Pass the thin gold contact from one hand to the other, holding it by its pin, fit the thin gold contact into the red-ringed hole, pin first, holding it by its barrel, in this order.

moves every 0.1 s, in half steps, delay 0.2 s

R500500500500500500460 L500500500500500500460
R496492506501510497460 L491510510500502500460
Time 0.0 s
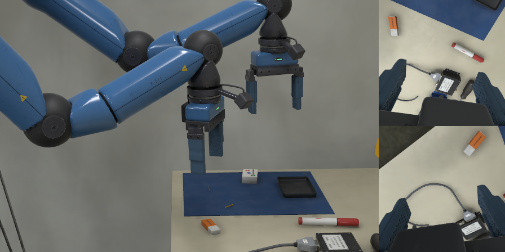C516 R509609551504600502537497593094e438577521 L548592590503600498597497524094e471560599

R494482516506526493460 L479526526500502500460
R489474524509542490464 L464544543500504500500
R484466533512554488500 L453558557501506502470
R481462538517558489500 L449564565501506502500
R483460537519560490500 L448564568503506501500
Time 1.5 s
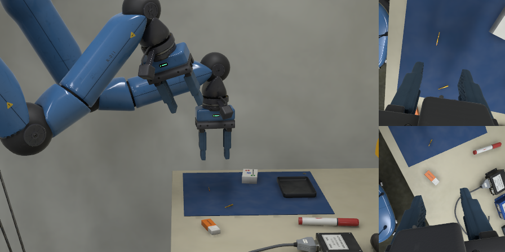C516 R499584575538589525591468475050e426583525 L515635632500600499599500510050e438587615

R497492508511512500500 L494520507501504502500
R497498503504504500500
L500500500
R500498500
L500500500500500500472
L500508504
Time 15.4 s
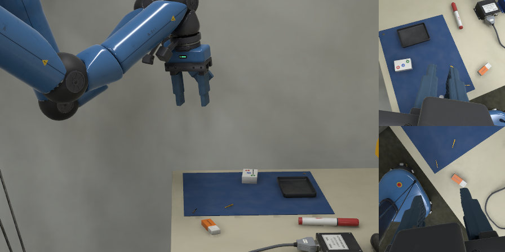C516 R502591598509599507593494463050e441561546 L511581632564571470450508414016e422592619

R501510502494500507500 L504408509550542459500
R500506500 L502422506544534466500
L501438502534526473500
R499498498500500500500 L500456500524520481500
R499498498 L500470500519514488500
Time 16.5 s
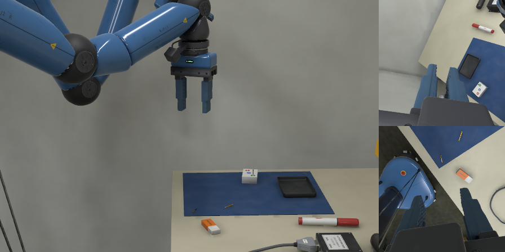C516 R503594600500600500593500463050e444555549 L512549635579554470439574472016e433586630

R500516500e500516500 L498516501e500516500
R500526500e500532500 L500526500e503530503
R500536500e500540500 L500536500e503538503
R500544500e500542500 L500544500e497542497
R500550500e499544498 L500550500e491546495
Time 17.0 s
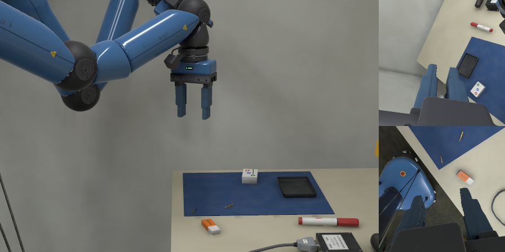C516 R503599600500600500593500463050e444558549 L512553635579554470439574471016e432590630

R500548500e499544498 L500548500e494544496
R497542499e500542500 L499542498e497542499
R497540499e500540500 L499540498e500540500
R500540500e500540500 L500540500e500540500
R500538500e500540500 L500538500e501540502
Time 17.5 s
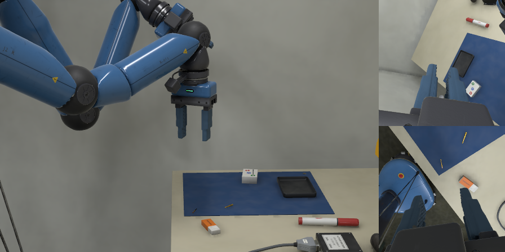C516 R503611600500600500593500463050e444570549 L512565635579554470439574471016e431602629

R500538500e500540500 L500538500e501540502
R500540500e500540500 L500538500e500540500
R500536500e500538500 L498536501e501538502
R500536500e500540500 L498538501e501538502
R500540500e500542500 L500540500e500540500
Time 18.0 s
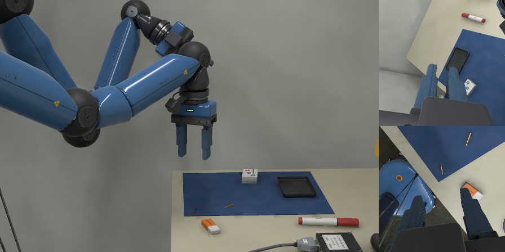C516 R503624600500600500593500463050e444581549 L512578635579554470439574471016e431613629

R500542500e500542500 L499542498e499542498
R500540500e500542500 L499540498e500540500
R499538498e500542500 L500538500e501540502
R499538498e500542500 L500538500e501540502
R500534500e500540500 L500534500e503538503
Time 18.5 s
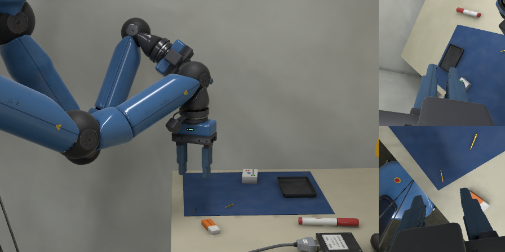C516 R503635600500600500593500463050e444593549 L512589635579554470439574471016e431625629

R498526501e501536502 L500526500e509532507
R498514501e501522502 L500514500e506520504
R500504500
L497500499
hold
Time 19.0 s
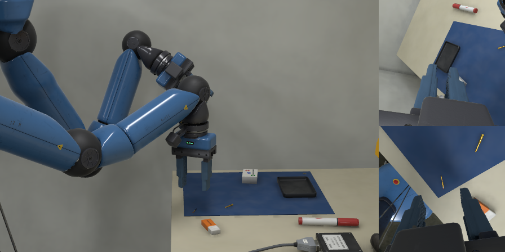C516 R503642600500600500593500463050e444602549 L512596636579554470439574471016e433634630

hold
hold
R502516506500500500472
R505530511
R506542515
